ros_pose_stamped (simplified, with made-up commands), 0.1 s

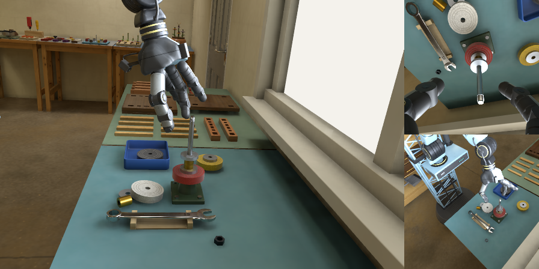R 663 -3 211, 30 -14 -94, 39 92 -1, 87, tips 0 -56 176, 30 125 157, 0 54 179, -30 124 157. Camera 617 -749 441, 14 93 -34, 99 -12 8
pose: {position: {x: 0.6626, y: -0.0028, z: 0.2113}, orientation: {x: 0.197, y: 0.966, z: -0.039, w: 0.166}}
gripper: {position: 0.0866}
thumb: {thumb_x: 0.0000, thumb_y: -0.0558, thumb_z: 0.1763}
index: {index_x: 0.0303, index_y: 0.1248, index_z: 0.1567}
middle: {middle_x: 0.0000, middle_y: 0.0540, middle_z: 0.1785}
ring: {ring_x: -0.0303, ring_y: 0.1244, ring_z: 0.1573}

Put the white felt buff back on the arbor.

pose: {position: {x: 0.6396, y: -0.0069, z: 0.1788}, orientation: {x: 0.096, y: 0.989, z: -0.012, w: 0.112}}
gripper: {position: 0.0933}
thumb: {thumb_x: 0.0000, thumb_y: -0.0597, thumb_z: 0.1761}
index: {index_x: 0.0303, index_y: 0.1244, index_z: 0.1572}
middle: {middle_x: 0.0000, middle_y: 0.0571, middle_z: 0.1783}
ring: {ring_x: -0.0303, ring_y: 0.1247, ring_z: 0.1571}
